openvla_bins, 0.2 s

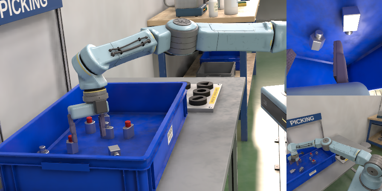R -117 101 1210, 13 98 14, 91 -18 37, 69. Base. Camera 542, -8 -95 -30

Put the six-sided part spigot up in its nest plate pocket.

128 132 129 114 153 129 245 128 128 128
